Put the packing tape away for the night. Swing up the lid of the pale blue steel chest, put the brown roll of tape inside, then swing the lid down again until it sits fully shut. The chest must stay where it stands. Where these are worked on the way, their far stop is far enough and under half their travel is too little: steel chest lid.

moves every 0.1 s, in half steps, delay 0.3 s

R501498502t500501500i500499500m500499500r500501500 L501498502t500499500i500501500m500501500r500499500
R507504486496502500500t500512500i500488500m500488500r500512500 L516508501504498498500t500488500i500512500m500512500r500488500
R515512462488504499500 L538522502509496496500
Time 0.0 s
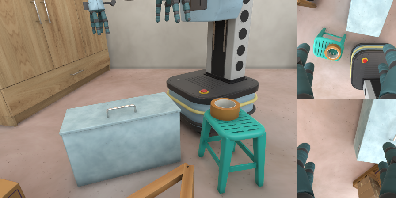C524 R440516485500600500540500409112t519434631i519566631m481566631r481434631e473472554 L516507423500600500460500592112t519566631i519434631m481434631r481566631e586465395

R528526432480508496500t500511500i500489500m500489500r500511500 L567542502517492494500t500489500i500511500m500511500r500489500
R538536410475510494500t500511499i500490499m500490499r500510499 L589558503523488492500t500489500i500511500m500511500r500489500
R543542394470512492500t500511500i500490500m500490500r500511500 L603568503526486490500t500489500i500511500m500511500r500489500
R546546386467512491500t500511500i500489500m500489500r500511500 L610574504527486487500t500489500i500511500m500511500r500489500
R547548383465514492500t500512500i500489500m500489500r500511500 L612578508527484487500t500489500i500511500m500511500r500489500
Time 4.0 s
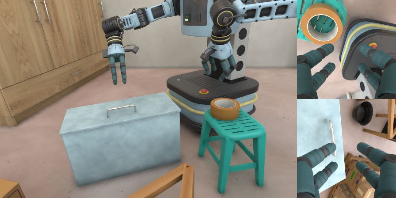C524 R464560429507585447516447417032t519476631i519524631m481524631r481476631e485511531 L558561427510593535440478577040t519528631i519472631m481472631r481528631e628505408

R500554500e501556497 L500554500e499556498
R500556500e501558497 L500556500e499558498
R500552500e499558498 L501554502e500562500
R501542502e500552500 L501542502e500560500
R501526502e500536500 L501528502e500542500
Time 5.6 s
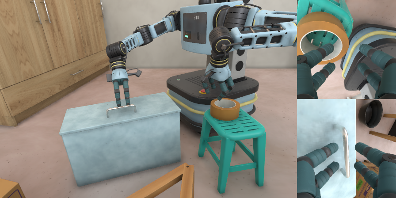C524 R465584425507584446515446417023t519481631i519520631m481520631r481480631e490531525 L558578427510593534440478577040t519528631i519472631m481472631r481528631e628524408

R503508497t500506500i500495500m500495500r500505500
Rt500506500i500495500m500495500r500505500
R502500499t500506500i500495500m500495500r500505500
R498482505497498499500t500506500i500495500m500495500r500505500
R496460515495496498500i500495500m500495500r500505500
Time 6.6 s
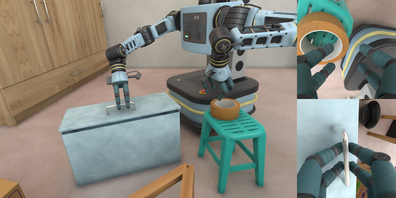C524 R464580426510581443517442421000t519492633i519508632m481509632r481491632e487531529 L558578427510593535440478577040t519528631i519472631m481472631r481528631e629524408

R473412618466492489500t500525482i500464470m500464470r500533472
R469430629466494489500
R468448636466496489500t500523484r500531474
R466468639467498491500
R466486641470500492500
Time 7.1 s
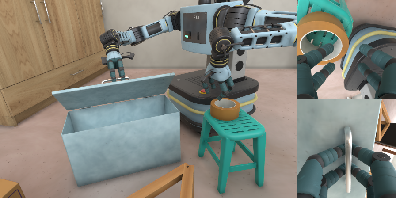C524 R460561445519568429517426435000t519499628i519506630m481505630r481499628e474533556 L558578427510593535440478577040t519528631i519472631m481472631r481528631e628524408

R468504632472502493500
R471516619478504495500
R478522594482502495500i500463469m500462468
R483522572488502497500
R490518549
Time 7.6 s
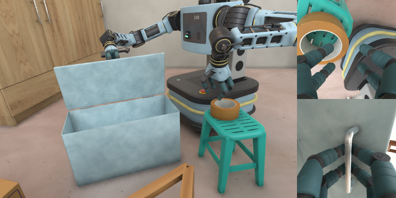C524 R454558470522551417512414450000t519499628i519506630m481507631r481499628e477541583 L558578427510593535440478577040t519528631i519472631m481472631r481528631e629524408

R493510532t500516490i500470479m500469478r500524483
R496504524497502499500t500503499i500489495m500488495r500506498
R495498522t500490502i500506500m500506500r500489503
Rt500484502i500511500m500512500r500484503
R498496510t500486501
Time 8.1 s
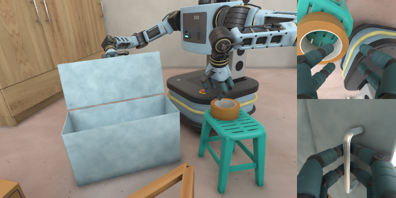C524 R451561480522546414510411455000t519498629i519508631m481507631r481498628e480544592 L558578427510593534440478577040t519528631i519472631m481472631r481528631e629524408

Ri500508500r500490501
Rt500496500 L500498500
Rr500498500
hold
hold
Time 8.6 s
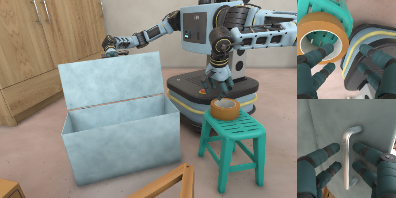C524 R451561482521545413510411456021t519481631i519519631m481519631r481481631e481543594 L558578427510593534440478577040t519528631i519472631m481472631r481528631e628524408

L501526502495500504500
L503552503492500506500
L503568503492500506500
L503564503494500505500t500496500i500505500m500505500r500494499
L501546502
L501528502t500496501r500495500
L500514500t500496500i500505500m500505500r500495500
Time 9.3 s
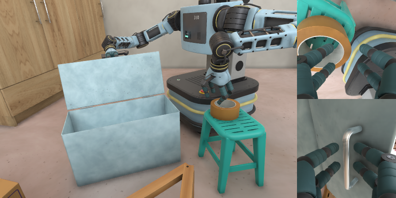C524 R451561482521545413510411456022t519481631i519519631m481519631r481481631e481543594 L558585427508595532441479578039t519528631i519472631m481472631r481528631e629523408

L500508500t500496500i500505500m500505500r500496500
Lt500495500r500495500
Lt500495500i500505500m500505500r500495500
Lt500495500i500505500m500505500r500496500
Lt500495500r500495500
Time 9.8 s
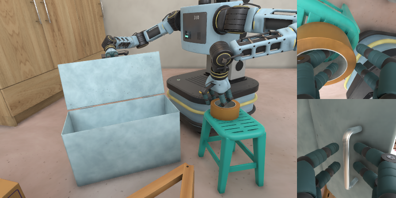C524 R451561482521545413510411456022t519481631i519519631m481519631r481481631e481543594 L558591427507595531441479578025t519521631i519480631m481480631r481520631e629523408

Lt500495500i500499500m500505500r500501500
Lt500498500i500499500m500505500r500501500
Lt500497499i500506498m500505498r500494498
L501496502t500491496i500518493m500514494r500483494
L500488500502500499500t500488494i500522490m500518491r500479491
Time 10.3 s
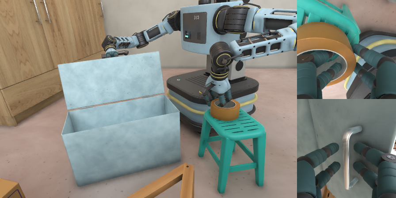C524 R451561482521545413510411456022t519481631i519519631m481519631r481481631e481543594 L558591427507595530441479578016t519515631i519482631m481485631r481517631e629523408

L496474502504502498500i500521491e499506498
L480460505505504497500t500489495
L455448512505508497500m500518491r500481492
L424446522506510499500t500489496i500521490m500519491
L397452530506514499500i500522490m500520490
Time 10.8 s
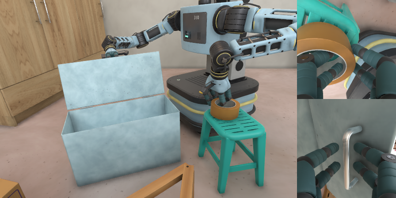C524 R451561482521545413510411456022t519481631i519519631m481519631r481481631e481544594 L557589427507595531441479578012t519513630i519485630m481487630r481514630e628523408

L379462539505514502500t500487494i500524488m500522488r500479490
L370470543503514503500t500486493i500527486m500525486r500476488
L368476548503512505500
L367480551503512505500t499486494e342454483
L368484553503512505500e347456498
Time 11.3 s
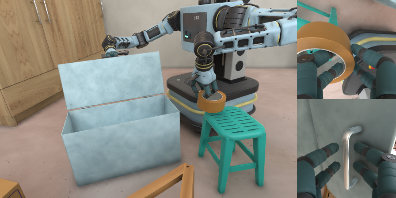C524 R451561482521546414510411456022t519481631i519519631m481519631r481481631e481544594 L541580432511593534447476582011t519512629i519485631m481487630r481514630e606517396

L366492553501512506500
L368502553501510506500
L370518554502510508500
L378540550503510507500
L391568546503510507500
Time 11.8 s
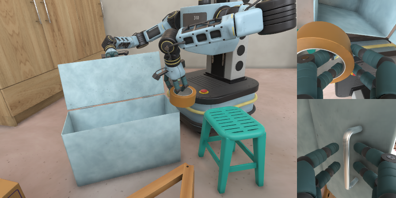C524 R451561482521546413510411456022t519481631i519519631m481519631r481481631e481544594 L515577441512593535455474586011t519512629i519485631m481487630r481513630e575509395

L412594534504508505500
L436616523503506503500
L459630512503506501500e438564538
L477638506e451568536
L491642500500504500500e461568536
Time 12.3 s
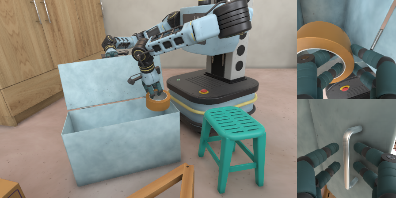C524 R451561482521546413510411456022t519481631i519519631m481519631r481481631e481544594 L493587450512592536462471588011t519512629i519485631m481487630r481513630e552515403

L501642497497504499500
L510644498495504498500
L514644498493504499500
L518640501489506501500
L520636500487506501500
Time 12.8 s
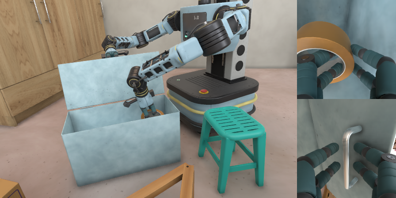C524 R451561482521545413510411456022t519481631i519519631m481519631r481481631e481543594 L489614451515592537465470589011t519512629i519485631m481487630r481513630e544529411

L521622501487506501500
L520604500487504501500e485554544
L518582501489504501500
L513560499490504502500
L508540498
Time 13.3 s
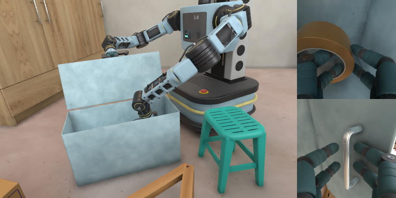C524 R451561482521545413510411456022t519481631i519519631m481519631r481481631e481543594 L491641451517594531468476592011t519512629i519485631m481487630r481513630e540543420

L504524500
L502514499
hold
hold
hold
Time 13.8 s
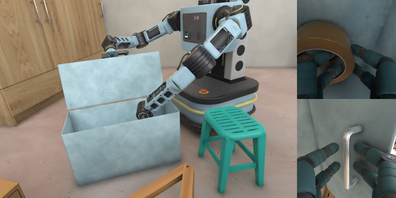C524 R451561482521545413510411456022t519481631i519519631m481519631r481481631e481544594 L493651451517595526470480593011t519513630i519486630m481487630r481514630e539547424

hold
Lt500493497i500514494m500513494r500487495
Lt500499500i500499500m500499500r500499500
Lt500502500i500498500m500498500r500502500
Lt500504500i500496500m500496500r500504500
Lt500508500i500493500m500492500r500508500
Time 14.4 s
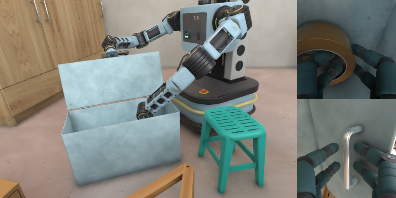C524 R451561482521545413510411456022t519481631i519519631m481519631r481481631e481544594 L493652451517595525470481593012t519513630i519486630m481487630r481515631e539548424

Lt500510500i500492500m500490500r500508499
Lt500506501i500495501m500493501r500506500
Li500498500r500502500
L502498499
L502496499
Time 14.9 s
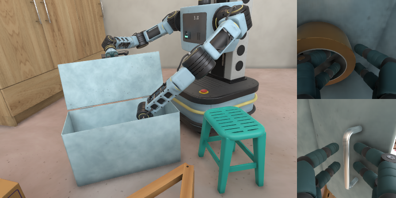C524 R451561482521545413510411456022t519481631i519519631m481519631r481481631e481544594 L493652451517595526470480593030t519523630i519477631m481478630r481523631e539548424

L500494500
L500492500
L500476500
L499450498
L494418492499502498500
L489392485
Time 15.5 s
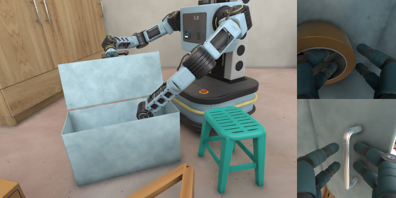C524 R451561482521545413510411456022t519481631i519519631m481519631r481481631e481544594 L493651451517595526470480593031t519524631i519476631m481476631r481524631e539547423

L482372480e502422457
L479362479500504496500e503418463
L477358480e504420470
L480356481498504496500e506422475
L482356480499504498500
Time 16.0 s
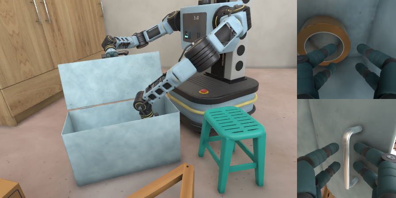C524 R451561482521545413510411456022t519481631i519519631m481519631r481481631e481544594 L492633449517595525471481594031t519524631i519476631m481476631r481524631e540534415

L485356472497504499500
L494364459
L506370442498500501500
L520382425500498500500e555444461
L536394411501496502500e568448457
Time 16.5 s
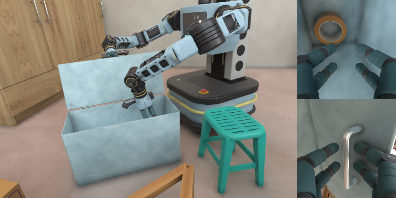C524 R451561482521545413510411456022t519481631i519519631m481519631r481481631e481543594 L488606444519595523473482595031t519524631i519476631m481476631r481524631e544519409

L547408401500494500500
L558416396501494502500
L563424394501494502500
L566432395501494502500
L564440404501494502500
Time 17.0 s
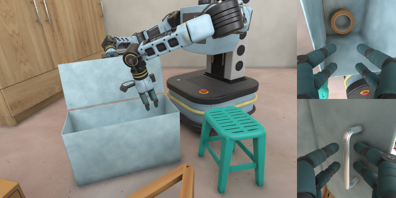C524 R451561482521545413510411456022t519481631i519519631m481519631r481481631e481543594 L493584429517596523471482594031t519524631i519476631m481476631r481524631e558509401

L557450418501494502500
L545464440
L527478463
hold
hold
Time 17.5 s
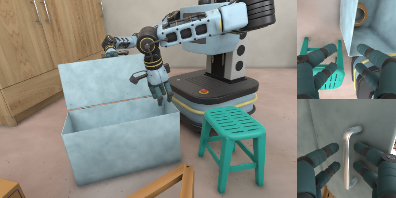C524 R451561482521545413510411456022t519481631i519519631m481519631r481481631e481543594 L505572410513596525467481593031t519524631i519476631m481476631r481524631e574508395

hold
hold
R500498500497498499500t500505500i500495500m500494500r500505500 L500498500498500501500
R500498500496498500500
R501498497494498501500m500494500r500505500
R503500497t500505500i500495500m500494500r500506500
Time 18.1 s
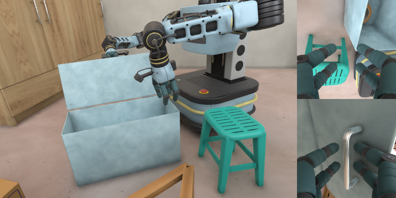C524 R451561482521545413510411456022t519481631i519519631m481519631r481481631e481544594 L507570407514596525467481592031t519524631i519476631m481476631r481524631e576508395

R502500495t500505500i500495500m500494500r500505500
R503500492500500500500t500505500m500494500r500505500
R507492477503500501500t500505500i500495500m500494500r500506500
R513482457507498501500t500505500i500495500m500495500r500506500
R520472425515498504500t500505500i500495500
